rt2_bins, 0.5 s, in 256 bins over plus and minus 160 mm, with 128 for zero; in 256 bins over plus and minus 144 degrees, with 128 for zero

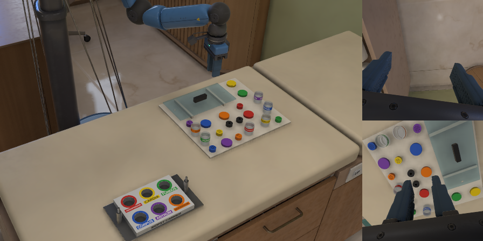R 396 -545 1025, 0 1 -100, -8 100 0, 31. L 529 67 1063, 0 0 -100, 0 100 0, 94. Base. Camera -171 -1821 1925, 26 73 -63, 95 -30 4

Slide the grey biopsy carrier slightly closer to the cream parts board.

0 62 41 147 128 128 131 172 128 128 128 128 128 128 0 128 128 128
